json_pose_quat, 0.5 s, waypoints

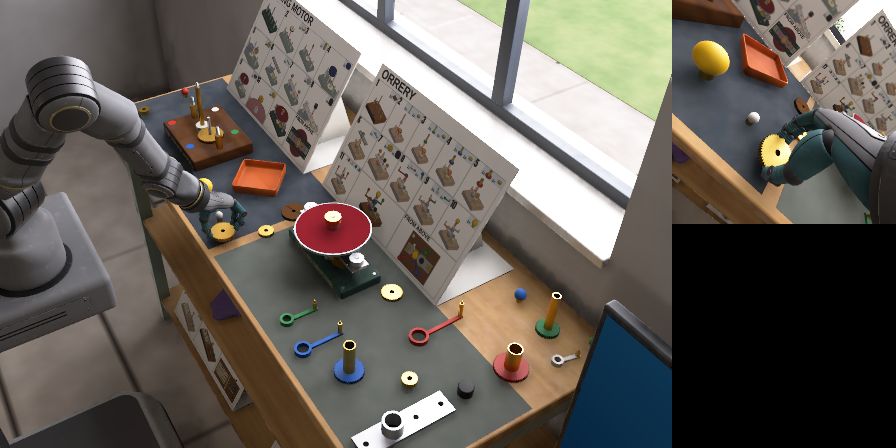R 426 5 24, 0 0 -100, 100 3 0, 43, tips 12 11 104, 20 66 105, 6 67 105. Base. Camera 41 -1087 1043, 38 64 -66, 86 -52 0
{"arm": {"position": [0.426, 0.005, 0.024], "rotation": [0.002, -0.696, -0.718, 0.000], "gripper": 0.043, "thumb": [0.012, 0.011, 0.104], "index": [0.020, 0.066, 0.105], "middle": [0.006, 0.067, 0.105]}, "base": [0.000, 0.000, 0.000]}

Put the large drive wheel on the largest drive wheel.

{"arm": {"position": [0.466, 0.111, 0.086], "gripper": 0.028, "thumb": [0.014, 0.026, 0.102], "index": [0.019, 0.058, 0.104], "middle": [0.006, 0.060, 0.104]}}
